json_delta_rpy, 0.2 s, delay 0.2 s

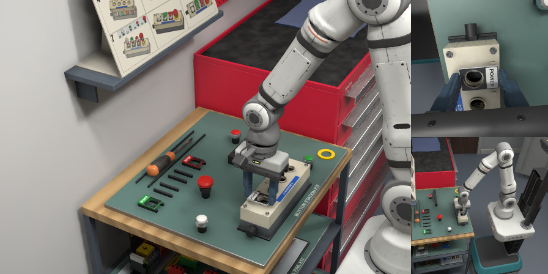R 399 -14 893, 1 0 -100, 100 1 1, 50. Base. Camera -116 1024 1799, 45 -71 -54, -85 -52 -3

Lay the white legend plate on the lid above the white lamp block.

{"arm": {"position": {"x": 0.0, "y": 0.0, "z": -1.7}, "grip": 0.43}}
